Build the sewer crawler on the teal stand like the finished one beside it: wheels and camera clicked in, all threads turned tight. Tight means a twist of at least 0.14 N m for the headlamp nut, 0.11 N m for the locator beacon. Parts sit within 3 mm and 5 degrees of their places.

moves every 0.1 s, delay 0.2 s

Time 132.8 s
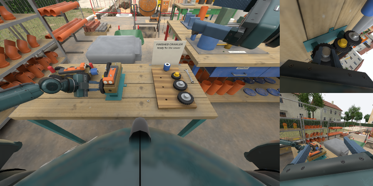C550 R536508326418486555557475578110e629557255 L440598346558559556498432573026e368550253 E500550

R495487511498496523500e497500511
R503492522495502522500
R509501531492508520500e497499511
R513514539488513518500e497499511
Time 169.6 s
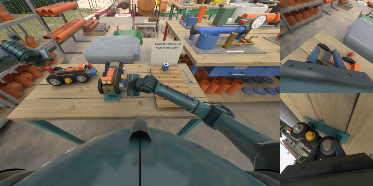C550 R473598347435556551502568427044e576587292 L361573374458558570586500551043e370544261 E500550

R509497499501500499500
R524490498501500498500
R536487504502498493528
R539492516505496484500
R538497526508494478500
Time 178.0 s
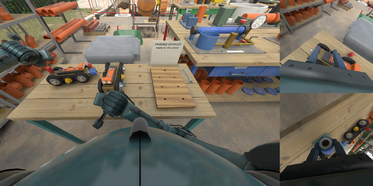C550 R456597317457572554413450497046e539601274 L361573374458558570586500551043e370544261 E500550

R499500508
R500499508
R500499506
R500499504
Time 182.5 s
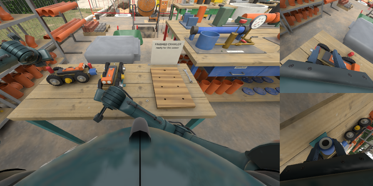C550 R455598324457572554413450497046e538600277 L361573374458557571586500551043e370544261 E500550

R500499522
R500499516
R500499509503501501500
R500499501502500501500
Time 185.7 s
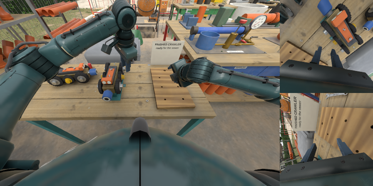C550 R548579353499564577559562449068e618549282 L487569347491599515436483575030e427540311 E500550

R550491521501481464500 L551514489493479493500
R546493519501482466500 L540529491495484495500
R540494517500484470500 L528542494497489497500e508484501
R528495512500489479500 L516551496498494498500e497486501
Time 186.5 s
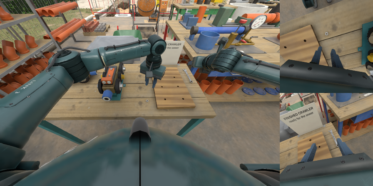C550 R578573366513557581599500484068e626541270 L514600341499600500412499547030e445545312 E500550

L501518499
L501508500
L501503500500499500500
L500500500
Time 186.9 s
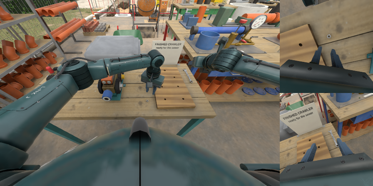C550 R578573366513557581599500484068e626541271 L515607341500600500411500546030e446550311 E500550

hold
hold
hold
L495508491500507500500
L489516482500514500500
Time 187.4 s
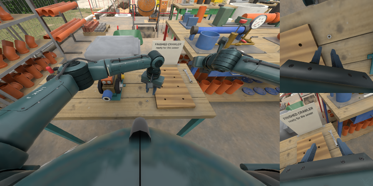C550 R578573366513557581599500484068e626541271 L515607341500600500411500546030e446550311 E500550

L488520481500515500500
L491519484500513500500
R501500500 L495516490500508500500
L498513497
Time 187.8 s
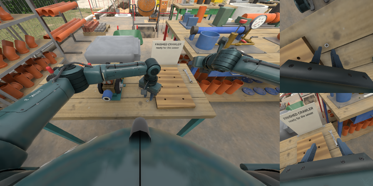C550 R578573366513557581599500484068e626541271 L511615334500600500422500563030e440555310 E500550

L500508499
L500503500
L500503500500500500470
hold
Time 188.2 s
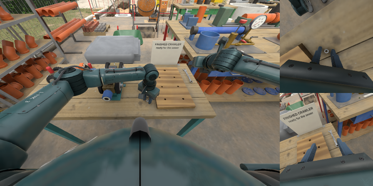C550 R578573366513557581599500484068e626541271 L510618333500600500424500564030e439556310 E500550

hold
hold
hold
hold
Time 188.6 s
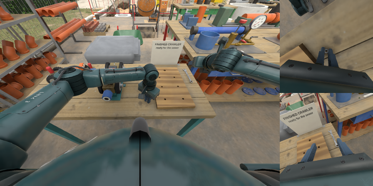C550 R578573366513557581599500484068e626541271 L510618333501600500424500565012e439557310 E500550

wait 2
L499488501
L497472502500497501500e497483504
L490460504500488500500e489478504
L481458506500479500500e481480502
L473459508499471500500e478481501
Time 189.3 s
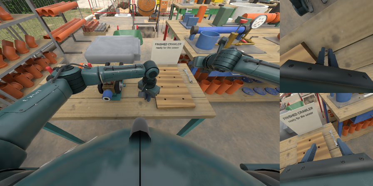C550 R578573366513557581599500484068e626541271 L509610333500600500421500562012e437551311 E500550

L469461509499466500500
L468462510500464500500
L467463510500464500500
L466465510500462500500
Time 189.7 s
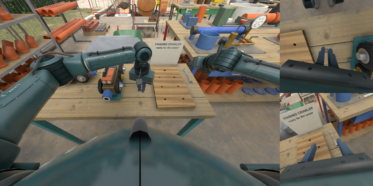C550 R578573366513557581599500484068e626541271 L497592337501600500402501521012e426543310 E500550

L464468510500460500500
L461472512499457501500e474485492
L458478513499454501500e474480490
L457485513500453500500e471481487
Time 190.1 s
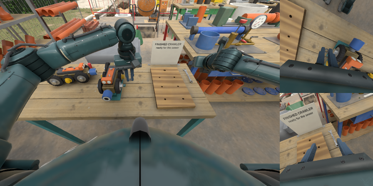C550 R578573366513557581599500484068e626541271 L482577341501600500407501463012e415537307 E500550

L457492512501453500500e472489486
L457500513500452500500e476497487
L458505513500453500500
L460507512500456501500
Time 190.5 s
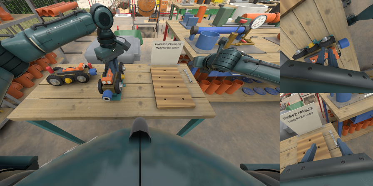C550 R578573366513557581599500484068e626541271 L461572347501600500462500407012e403532301 E500550

L465507510500461501500
L475505507500472500500
L486503504500484500500
L494502502500493501500
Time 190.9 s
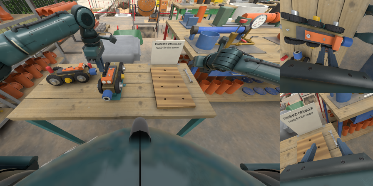C550 R578573366513557581599500484068e626541271 L446574351500600500518499402012e396533297 E500550

hold
L500500500
hold
L502500500500499499500
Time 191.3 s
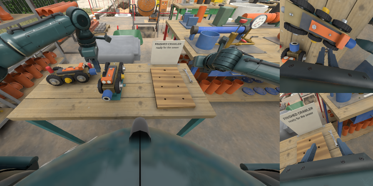C550 R578573366513557581599500484068e626541271 L444575352500600499524500403012e396534296 E500550

L512504502500493499500
L522508504500488500500
L525510505501487501500
L522510504501488500500
L513511502500492500500
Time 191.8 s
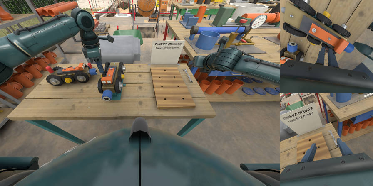C550 R578573366513557581599500484068e626541271 L450577353500600499536499407012e400535300 E500550

L505510501
L501506500
hold
hold
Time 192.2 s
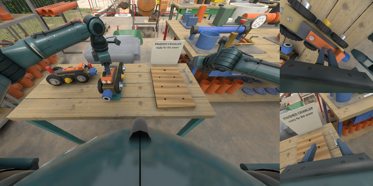C550 R578573366513557581599500484068e626541271 L455581354500600500545500411012e403537301 E500550

hold
L500501500
L500503499
L499504499e498498499
L499505500
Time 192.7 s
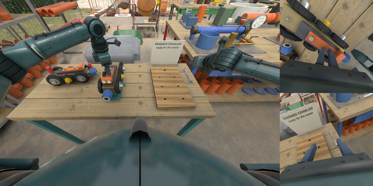C550 R578573366513557581599500484068e626541271 L455582353500600500545500411012e403537301 E500550

L500505500
L500506500
L500504500
hold
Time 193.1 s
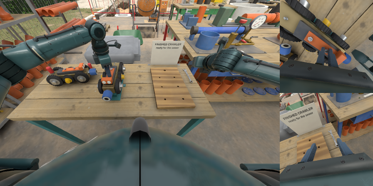C550 R578573366513557581599500484068e626541271 L455584354500600500545500411012e402537301 E500550

hold
L500502500500524500500
L500501500500549500500
L500501500500559500500
L500501499499560500500e499497500
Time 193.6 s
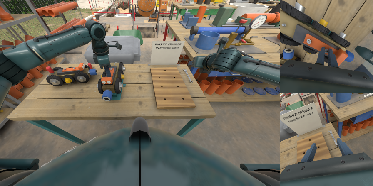C550 R578573366513557581599500484068e626541271 L455584353500600500511500401012e402538301 E500550

L500501499499560500500
L500501499499559500500
L500501499499559500500
L500501499499560500500e500499500
